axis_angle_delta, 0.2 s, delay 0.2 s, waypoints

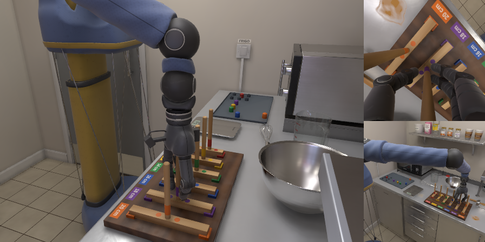R 649 -819 83, 2 -3 -100, -57 82 -3, 27, tips 0 -25 177, 15 24 178, -15 25 178. Base. Camera 809 -1371 498, -25 89 -38, 96 27 0

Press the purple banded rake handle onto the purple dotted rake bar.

position: 0.0 0.0 3.0; rotation: 0.92 0.37 0.12 0.4; gripper: 2.8; thumb: 0.0 0.0 0.0; index: 0.0 0.0 0.0; middle: 0.0 0.0 0.0
base: 0.0 0.0 0.0
